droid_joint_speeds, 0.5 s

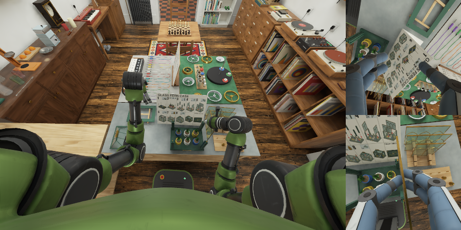R joints 10 -13 142 39 -102 88, 438 -219 351, 50 -12 -86, -5 -99 11, 0, tips 0 -8 144, 12 6 147, -12 7 146. L joints -5 17 127 -14 -101 -154, 551 189 427, 13 -12 -98, 90 43 6, 55, tips 0 36 145, 12 -36 147, -12 -36 146. Torso joints 816. Base. Camera 101 3 986, 51 3 -86, 5 -100 0

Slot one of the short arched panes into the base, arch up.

[-0.01, -0.01, -0.01, -0.01, 0.02, -0.01, 1.00, 0.000, 0.000, 0.000, 0.000, 0.000, 0.000, 0.000, 0.000, 0.000, 0.00, 0.00, 0.00, 0.00, 0.00, 0.00, 0.56, 0.000, 0.000, 0.000, 0.000, 0.000, 0.000, 0.000, 0.000, 0.000, 0.000, 0.000, 0.000, 0.000]
